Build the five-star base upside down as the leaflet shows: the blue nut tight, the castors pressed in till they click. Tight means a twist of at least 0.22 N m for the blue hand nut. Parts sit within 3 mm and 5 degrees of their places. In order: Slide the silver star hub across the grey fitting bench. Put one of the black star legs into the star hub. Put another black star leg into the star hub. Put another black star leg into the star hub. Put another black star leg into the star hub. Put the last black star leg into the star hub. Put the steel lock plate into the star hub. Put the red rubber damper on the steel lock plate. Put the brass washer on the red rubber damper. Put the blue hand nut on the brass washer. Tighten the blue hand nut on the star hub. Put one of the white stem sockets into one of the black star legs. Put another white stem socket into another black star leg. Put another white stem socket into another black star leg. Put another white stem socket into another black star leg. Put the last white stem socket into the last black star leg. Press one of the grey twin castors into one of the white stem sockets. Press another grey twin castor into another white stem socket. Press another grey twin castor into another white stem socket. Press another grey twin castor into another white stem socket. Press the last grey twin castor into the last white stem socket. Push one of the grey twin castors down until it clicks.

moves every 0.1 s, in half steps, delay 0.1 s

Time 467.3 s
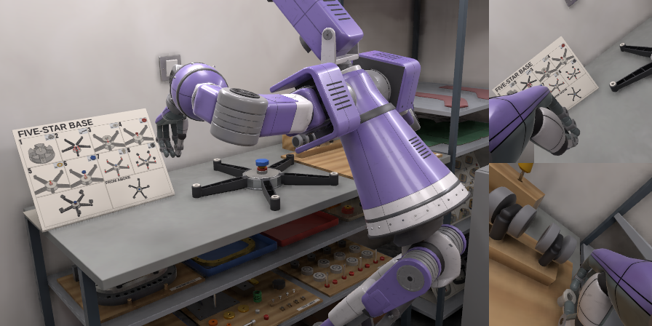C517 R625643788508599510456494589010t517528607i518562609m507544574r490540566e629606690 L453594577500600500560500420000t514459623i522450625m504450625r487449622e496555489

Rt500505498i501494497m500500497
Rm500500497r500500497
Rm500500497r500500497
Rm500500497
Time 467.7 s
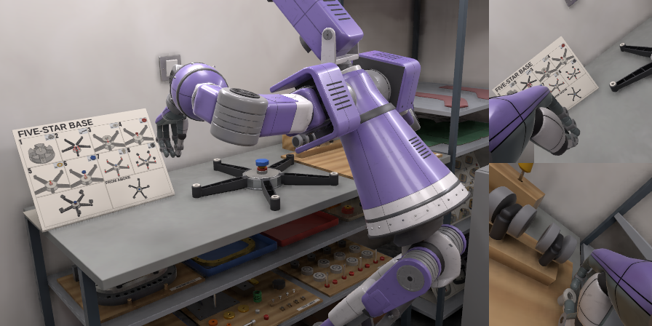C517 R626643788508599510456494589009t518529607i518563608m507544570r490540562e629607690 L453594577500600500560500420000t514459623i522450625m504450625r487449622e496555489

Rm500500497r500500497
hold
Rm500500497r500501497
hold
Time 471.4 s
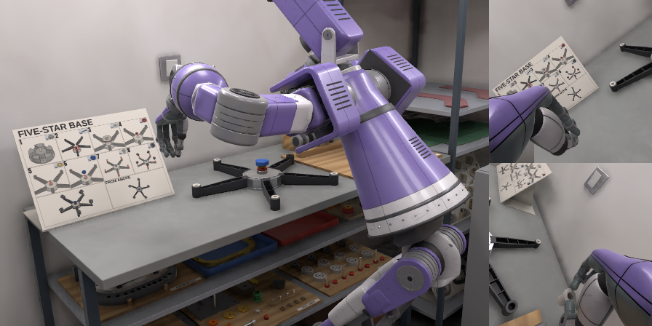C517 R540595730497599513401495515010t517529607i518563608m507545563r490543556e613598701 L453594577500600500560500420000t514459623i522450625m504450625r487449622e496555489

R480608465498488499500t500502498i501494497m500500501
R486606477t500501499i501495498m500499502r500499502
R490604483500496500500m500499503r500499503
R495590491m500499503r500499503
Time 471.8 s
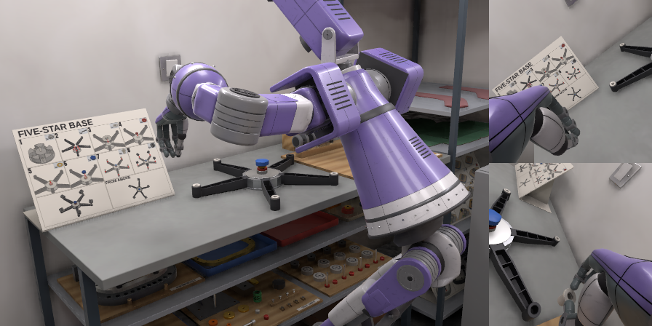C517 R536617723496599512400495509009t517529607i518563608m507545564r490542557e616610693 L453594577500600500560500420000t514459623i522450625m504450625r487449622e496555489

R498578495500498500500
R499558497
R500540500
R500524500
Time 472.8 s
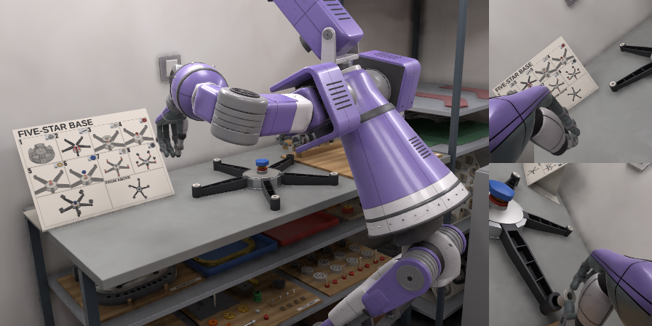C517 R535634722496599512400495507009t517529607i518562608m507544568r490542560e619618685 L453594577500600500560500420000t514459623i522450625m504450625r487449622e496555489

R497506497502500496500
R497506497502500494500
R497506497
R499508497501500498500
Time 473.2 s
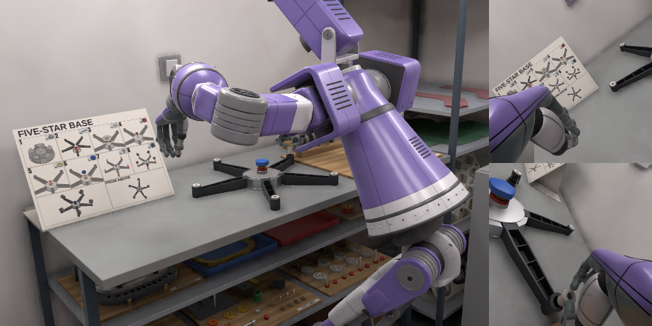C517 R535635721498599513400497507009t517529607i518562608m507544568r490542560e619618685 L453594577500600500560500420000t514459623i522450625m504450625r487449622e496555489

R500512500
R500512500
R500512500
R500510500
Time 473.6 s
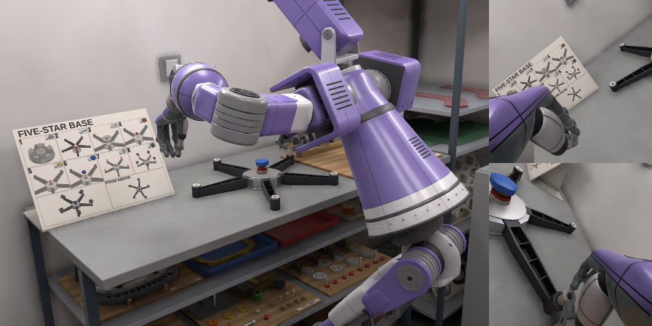C517 R534637721499599513400498507009t517529607i518562608m507544568r490542560e619619685 L453594577500600500560500420000t514459623i522450625m504450625r487449622e496555489

R500510500
R500510500
R500512500
R500512500
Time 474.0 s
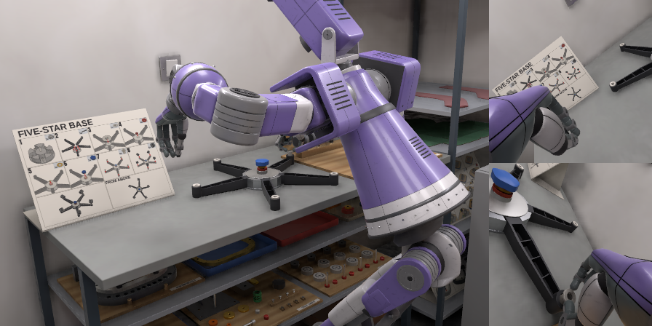C517 R534639721499599514400498507009t517529607i518562608m507544568r490542560e619620684 L453594577500600500560500420000t514459623i522450625m504450625r487449622e496555489

R500510500
R500510500
R500508500
hold
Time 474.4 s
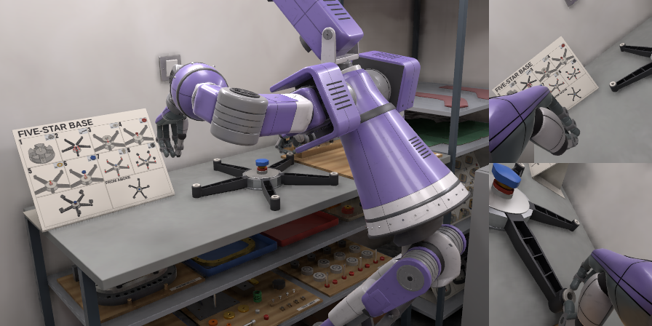C517 R534641721499599513400498507009t517529607i518562608m507544568r490542560e619621683 L453594577500600500560500420000t514459623i522450625m504450625r487449622e496555489

hold
Ri501497499
Rt500501500i500499500
Rt500499500i500501500
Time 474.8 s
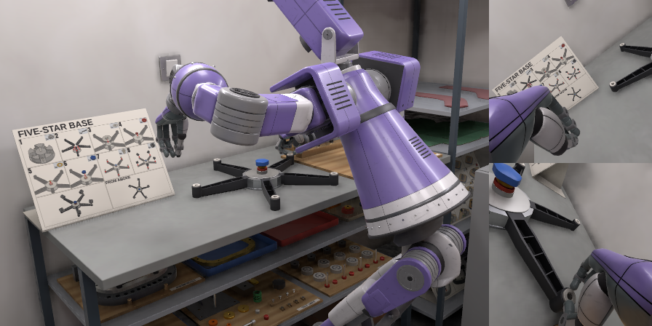C517 R534642721499599513400498507009t517529607i518562609m507544568r490542560e619621683 L453594577500600500560500420000t514459623i522450625m504450625r487449622e496555489

Rt500498500
Rt500497500i500503500
Rt500494501i499507500m500500503r500499502
Rt500495499i499508499m500500504r500499504
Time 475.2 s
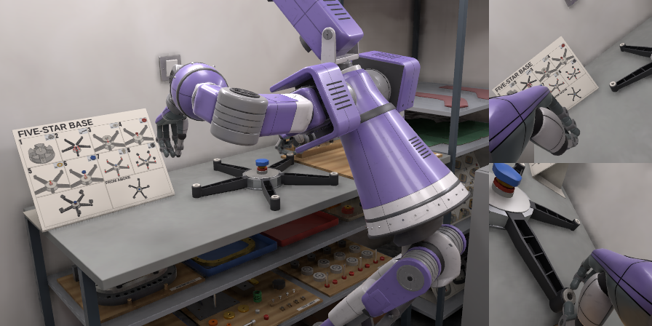C517 R534642721499599513400498507013t517526607i518565609m507544568r490541560e619621683 L453594577500600500560500420000t514459623i522450625m504450625r487449622e496555489

Rm500500505r500499504
Rr500500503
Rm500500502r500500502
Rm500500501
R500490500
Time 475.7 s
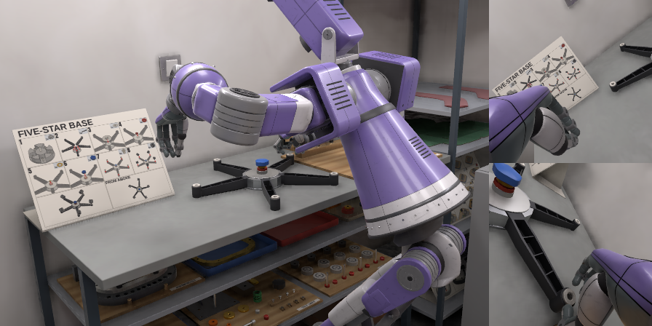C517 R534642721499599513400498507021t517522606i517572608m507544573r490540565e619621683 L453594577500600500560500420000t514459623i522450625m504450625r487449622e496555489

R500476500
R500460500m500500501
R500452500
R498444499
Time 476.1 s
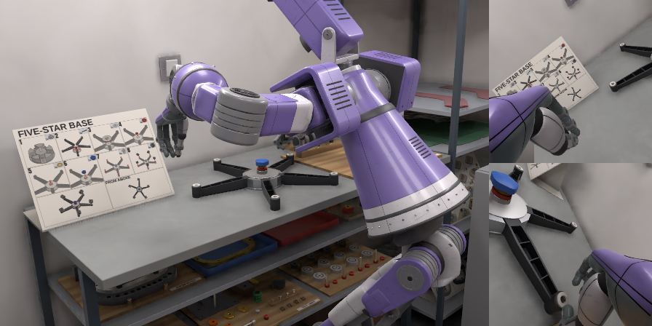C517 R534636721499599514400498507021t517522606i517572608m507544574r490540566e619619684 L453594577500600500560500420000t514459623i522450625m504450625r487449622e496555489

R500442500
R500450500
R500462500
R500480500
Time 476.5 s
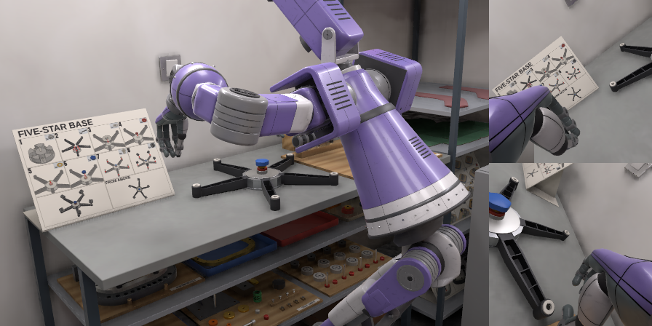C517 R534625721499599514400498507021t517522606i517572608m507544574r490540566e617615689 L453594577500600500560500420000t514459623i522450625m504450625r487449622e496555489

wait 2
R500500500
hold
Rt500498504i500503506m499500504
Rt501490513i501514515m499505522
Rt501478517i501526516m498528544
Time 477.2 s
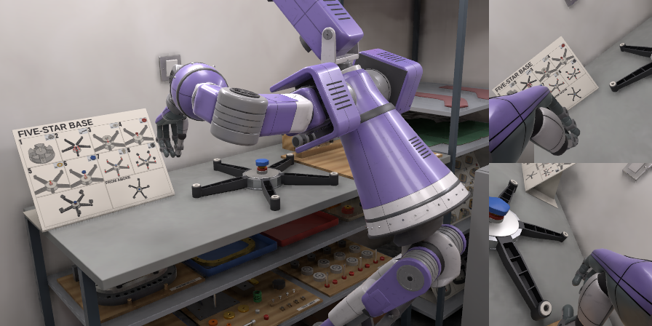C517 R534623721499599513400498507021t517522607i517573609m506544575r490540566e616614690 L453594577500600500560500420000t514459623i522450625m504450625r487449622e496555489

Rt500471512i504528509m498554544
Rt499477504i506515502m501555526
Rt497488499i506507499m503536506
Rt498495499m502515499
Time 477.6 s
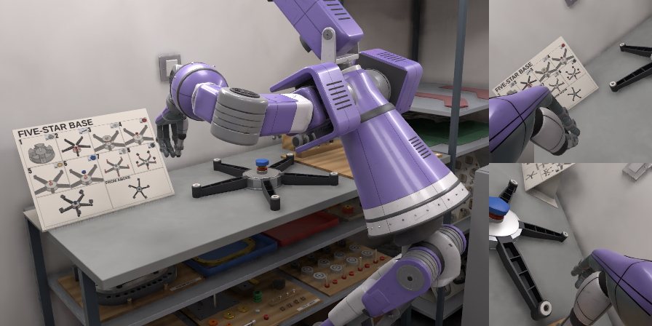C517 R534623721499599513400498507090t517492624i521604625m504592626r490540566e616614690 L453594577500600500560500420000t514459623i522450625m504450625r487449622e496555489

hold
hold
R500486500t500503501i500497501m500497500
R497474501500498500500t499508501i500491501m500491500
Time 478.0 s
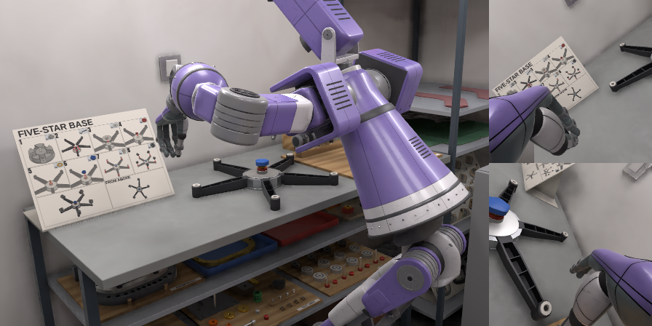C517 R534623721499599513400498507096t516488623i524606624m506607625r490540566e616614690 L453594577500600500560500420000t514459623i522450625m504450625r487449622e496555489

R490470509494490498500t499513501i500489501m500488500
R482476516488482497500t500513500i500489500m500488500
R473484523484474497500t500511500i500489500m500488500
R469494526481468498500t500504500i500499500m500497500
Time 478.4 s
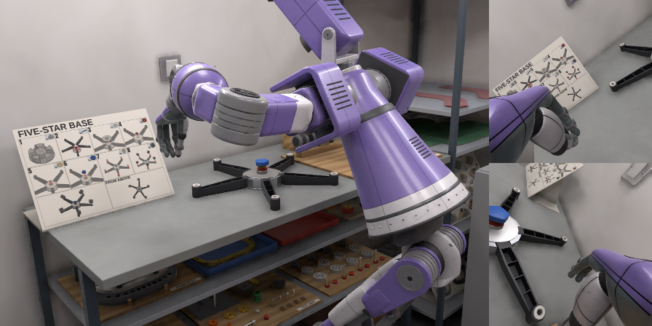C517 R532618723500600510400499501078t515500624i524594626m506594625r490540566e612610694 L453594577500600500560500420000t514459623i522450625m504450625r487449622e496555489

R470498524484470497500t500507500i500497500m500496500r500500499
R476500520486476498500t500504500r500500501
R481500514490484498500t500504500i500496500m500495500
R488500508494488498500i500496500m500496500
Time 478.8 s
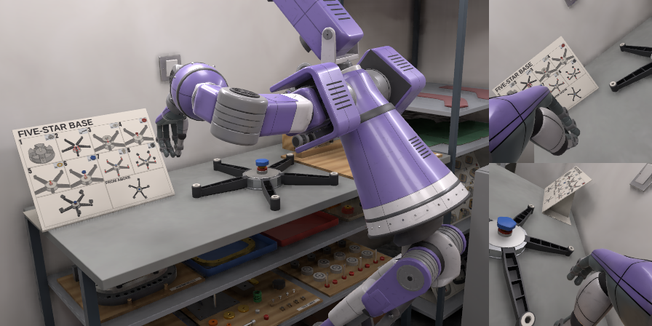C517 R526617727501600497402500480064t515508624i524588626m506588625r490540565e600605699 L453594577500600500560500420000t514459623i522450625m504450625r487449622e496555489

R494500504t500502500i499500500m500499500
Rt500507500i500498500m500498500r500500498
Rt500501500i500501500m501500500r500500499
Rt500504500i500497500m500497500
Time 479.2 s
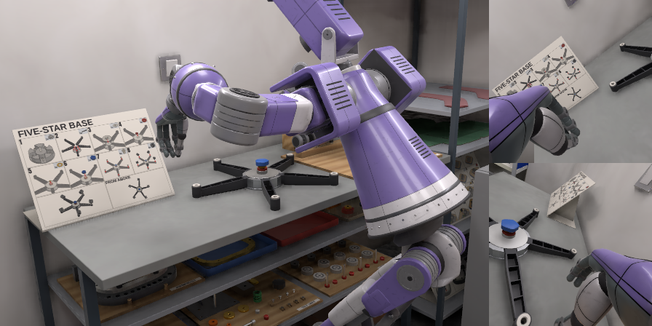C517 R525617728502600494403500474059t515512624i523586626m506585625r490540566e596604700 L453594577500600500560500420000t514459623i522450625m504450625r487449622e496555489

Rt500497500i500498500m500499500r500500501
Rt500497500
Rm500501500 B499499501
B498496503
B495492506
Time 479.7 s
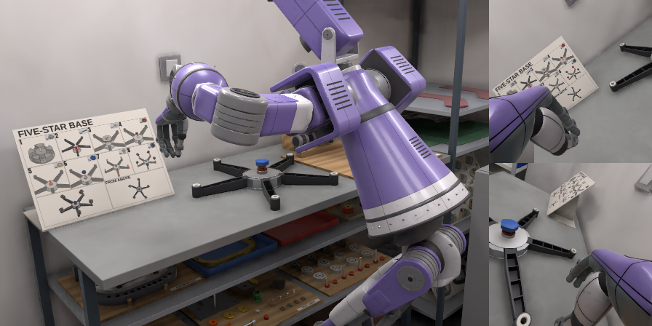C517 R525617728502600495403501474058t515511624i524583626m506583625r490540566e597604700 L453595577500600500560500420000t514459623i522450625m504450625r487449622e497555489

B492488510
B489483513
B487479516
B485475519
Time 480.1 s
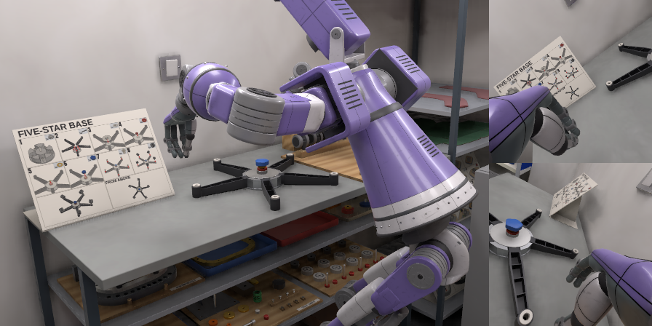C517 R527617728502600495404501472058t515510624i524583626m506584625r490540566e599604702 L459595575500600500562500422000t514459623i522450625m504450625r487449622e504555489

B484472522
B481469525
B479467527
B478465529
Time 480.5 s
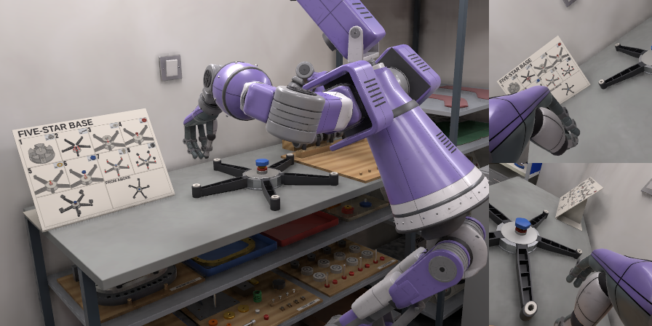C517 R530617729503600495406501465058t515510624i524583626m506584625r490540566e604604708 L473595572500600500567500426000t514459623i522450625m504450625r487449622e523555489

B478462530
B477460532
B476460532
B475459533
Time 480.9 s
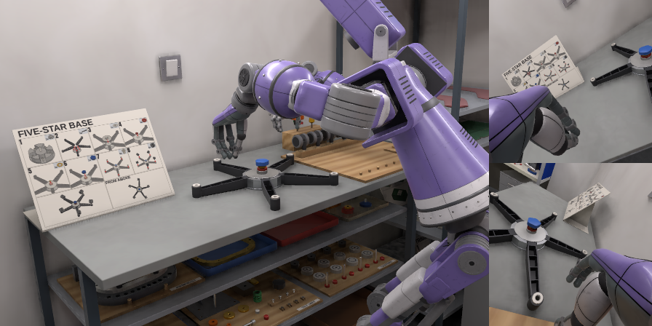C517 R535617731503600495410501457058t515510624i524583626m506584625r490540566e610604716 L492594569500600500574500432000t514459623i522450625m504450625r487449622e548555491

B476459532
B476460532
B477461531
B478463529
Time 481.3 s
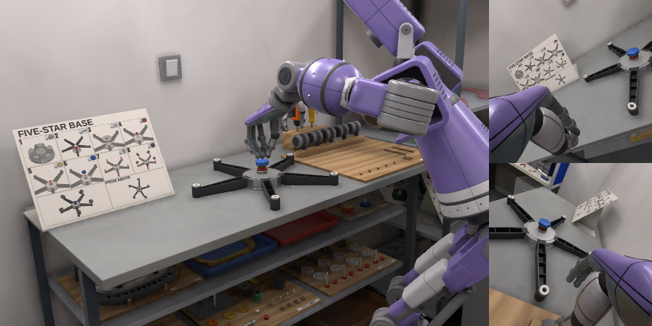C517 R540617733503600495414501449058t515510624i524583626m506584625r490540566e615604725 L512594568500600500580500440000t514459623i522450625m504450625r487449622e576555495

B479465528
B480467526
B482470524
B484473521
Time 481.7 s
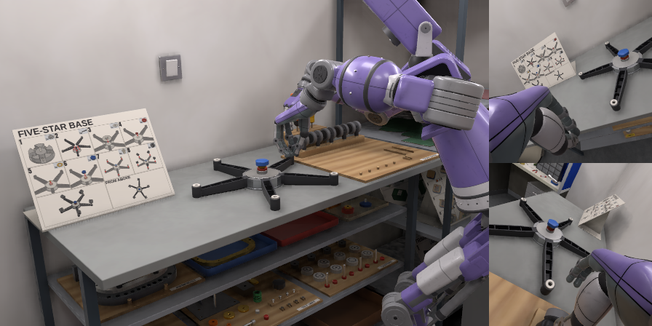C517 R544617735504600496418500442058t515510624i524583626m506584625r490540566e620604733 L529594569500600500584500446000t514459623i522450625m504450625r487449622e599555501

B485477519
B488481515
B491485512
B493489509
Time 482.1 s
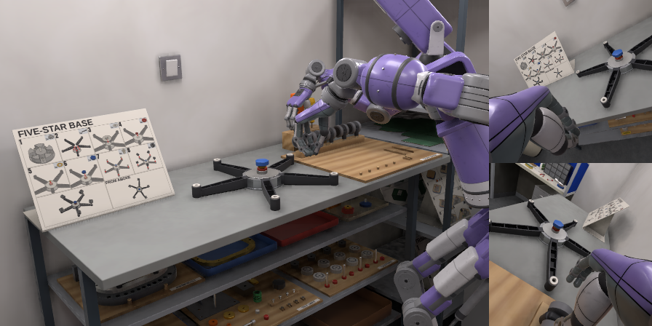C517 R546617737504600496422500438058t515510624i524583626m506584625r490540566e623604739 L540594570500600500587500450000t514459623i522450625m504450625r487449622e614555506

B495493506
hold
hold
hold
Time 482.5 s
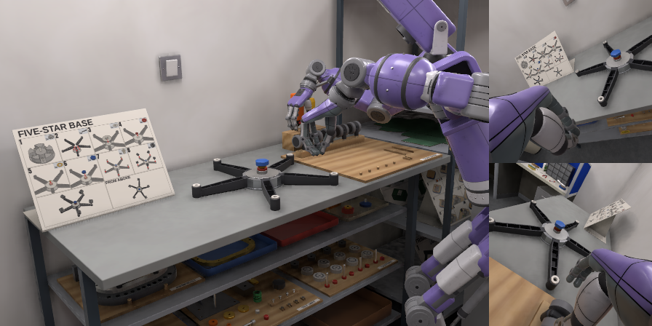C517 R547617737504600496423500437058t515510624i524583626m506584625r490540566e623604741 L544594570500600500588500452000t514459623i522450625m504450625r487449622e620555508

R502510505
R506520511500502500500
R506532511
R504540506
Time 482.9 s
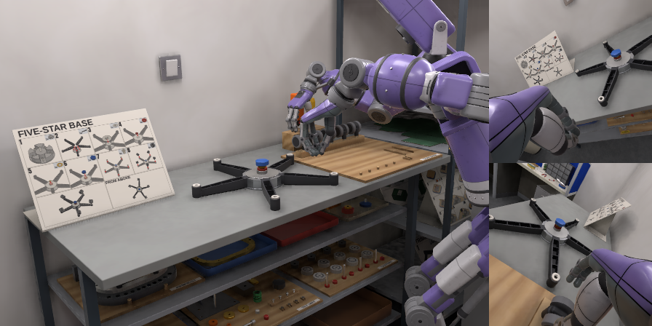C517 R547620739504600496422500438058t515510624i524583626m506584625r490540566e624604741 L543594570500600500588500452000t514459623i522450625m504450625r487449622e619555508

R501540503
R500534500
R500528500
R500522500
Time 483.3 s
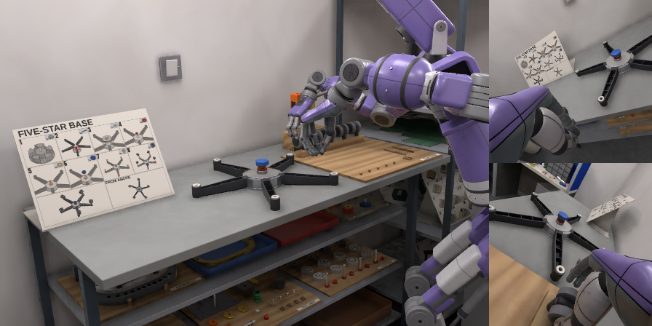C517 R548628739504600496422501437058t515510624i524583626m506584625r490540566e627607741 L543594570500600500588500452000t514459623i522450625m504450625r487449622e619555508

hold
R500504500
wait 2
Rt500505500i500495500m500495500
hold
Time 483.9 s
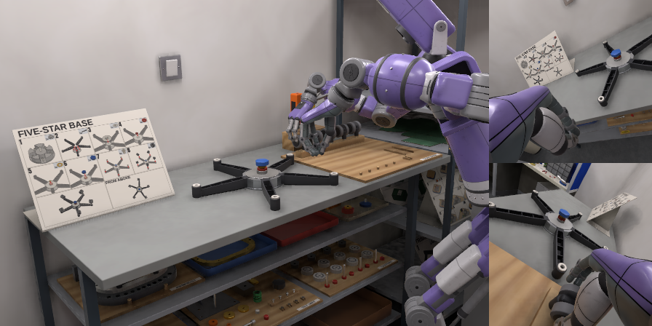C517 R547630739504600496422501437058t515510624i524583626m506583625r490540566e628608740 L543594570500600500588500452000t514459623i522450625m504450625r487449622e619555508

Rt500505500m500495500
Rt500504500i500495500m500495500
Rt500504500i500495500m500495500
Rt500499500i500494500m501500500
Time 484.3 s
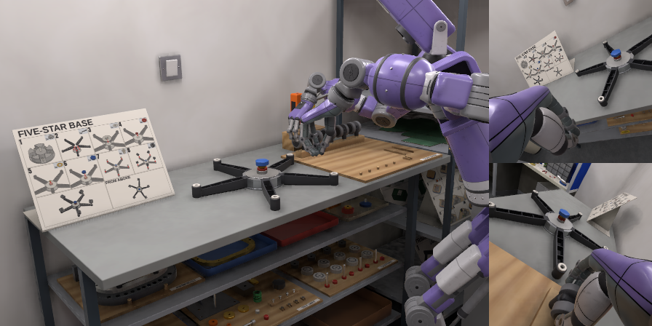C517 R547630739504600496422501437047t515515624i524577626m506577625r490540566e628608740 L543594570500600500588500452000t514459623i522450625m504450625r487449622e619555508

Rt501515498i499494499m500494498r500500499
Rt502531493i499487497m499487496r500500497
Rt504542486i498481495m499481494
Ri498480495r500500497
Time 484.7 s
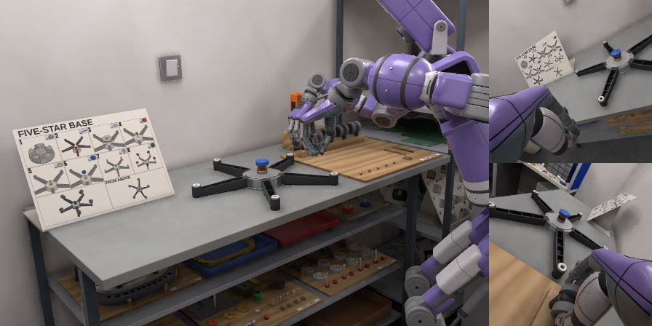C517 R548630739504600496422501437044t515517624i524576626m506576625r490540564e628608740 L543594570500600500588500452000t514459623i522450625m504450625r487449622e619555508

R500492500t504541486i498478494m499479493r500500497
R500480500
R499462497500502500500r500500497
R496448494500506500500
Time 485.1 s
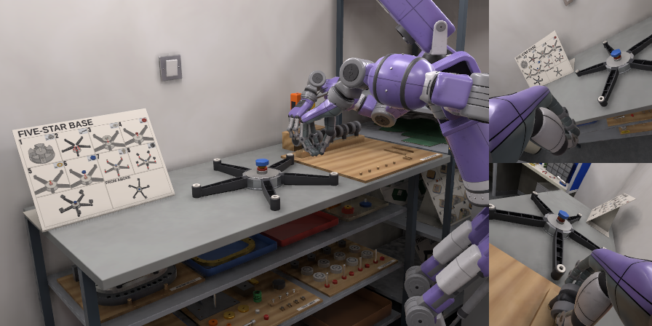C517 R548627739504600496422501438043t515517624i524575625m505576625r490540561e627607741 L543594570500600500588500452000t514459623i522450625m504450625r487449622e619555508

R490446483501518503500r500501497
R481456468503536503500
R473474456504550502500e495516487
R472488453504552502500r500501498e491522481
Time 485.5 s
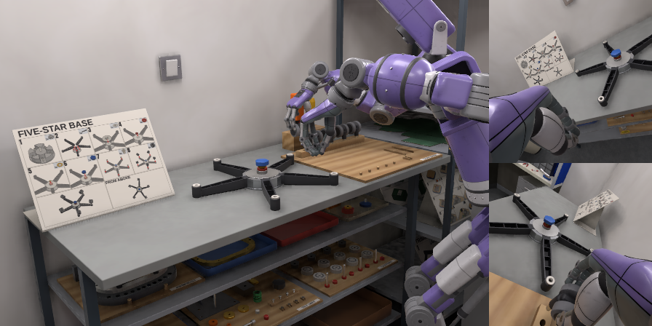C517 R545617735502600497412500453043t515517624i524575625m505576625r490541558e626605741 L543594570500600500588500452000t514459623i522450625m504450625r487449622e619555508

R471494455506546502500e468544454
R476498464506538502500e441568414
R483502473502530501500e438562406
R491502481501522498500e455540427
